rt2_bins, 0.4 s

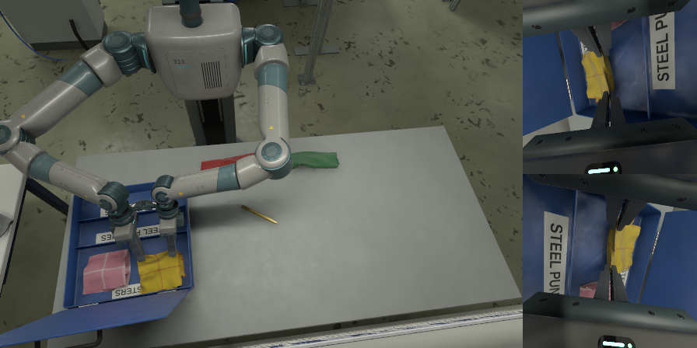R 674 -245 941, 49 9 -86, 86 7 50, 4. L 666 -143 937, 51 -9 -86, -86 -7 -50, 5. Base. Camera 953 91 2045, -45 8 -89, 11 99 4

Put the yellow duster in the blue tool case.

0 114 127 115 128 128 128 243 114 127 115 128 128 128 242 128 128 128
